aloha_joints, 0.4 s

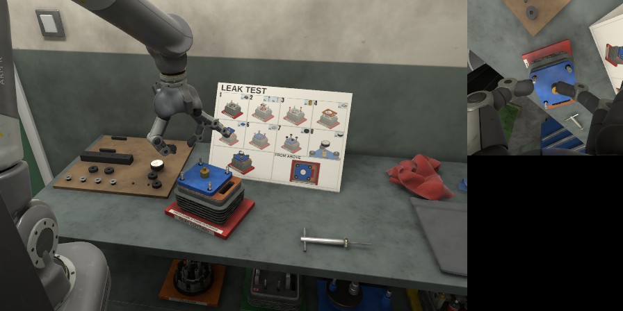R joints 11 10 -25 114 -13 65 6, 439 -257 189, 1 -2 -100, 48 -88 3, 33, tips 0 -29 158, 30 125 157, 0 27 160, -30 124 157. Torso joints 710. Base. Camera -328 -270 622, 85 -14 -52, -16 -99 0
[0.194, 0.180, -0.432, 1.994, -0.228, 1.126, 0.099, 0.22, 0.000, -0.029, 0.158, 0.030, 0.125, 0.157, 0.000, 0.027, 0.160, -0.030, 0.124, 0.157, 0.710, 0.000, 0.000, 0.000]

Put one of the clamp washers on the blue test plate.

[0.044, 0.239, -0.356, 2.031, -0.176, 1.023, 0.410, 0.21, 0.000, -0.029, 0.158, 0.030, 0.125, 0.157, 0.000, 0.027, 0.160, -0.030, 0.125, 0.158, 0.710, 0.000, 0.000, 0.000]
